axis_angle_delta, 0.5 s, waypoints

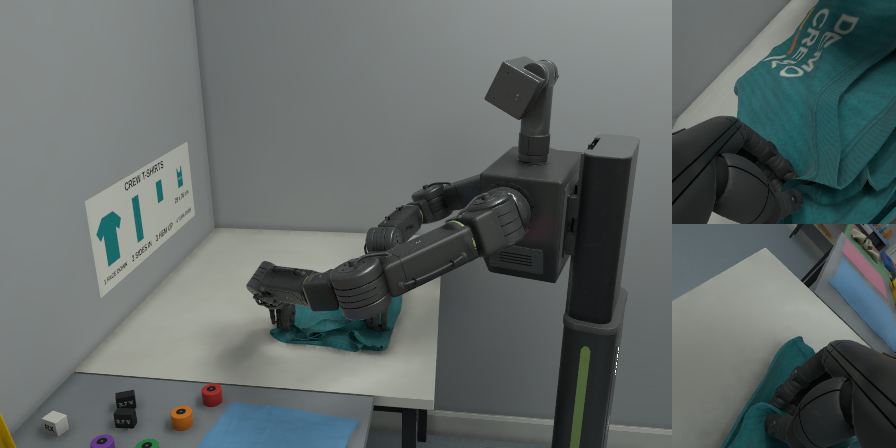R 334 169 20, 2 -7 -100, -26 96 -8, 0, tips 13 33 104, 18 45 105, 3 46 104, -10 43 103, -24 43 92. L 535 268 19, 3 -7 -100, -34 94 -8, 1, tips 13 -34 103, 18 -47 105, 3 -47 105, -10 -42 102, -23 -44 92. Base. Camera -241 1410 775, 46 -82 -34, -88 -48 -3

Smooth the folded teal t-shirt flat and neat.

right position: -0.1 0.1 0.7; rotation: 0.61 0.79 0.02 0.5; thumb: 0.1 1.2 -0.5; index: 0.0 -0.7 -0.2; middle: 0.1 -0.3 -0.1; ring: 0.0 -0.2 -0.1; little: 0.0 0.0 0.0
left position: 0.0 0.1 0.7; gripper: 0.0; thumb: 0.2 -1.1 -0.4; index: -0.1 0.8 -0.3; middle: 0.0 0.4 -0.2; ring: 0.0 0.1 0.0; little: 0.0 0.0 0.0
